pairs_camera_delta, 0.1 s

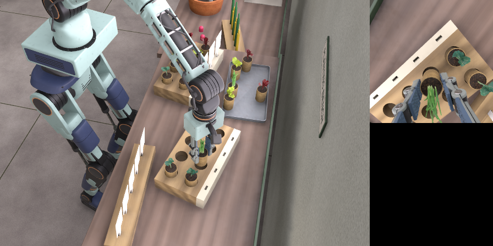R 50 89 1186, 0 63 77, -81 45 -37, 37. Camera 1091, 0 -63 -77

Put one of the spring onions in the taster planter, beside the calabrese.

position x=+0 y=+11 z=+14 grip=-1
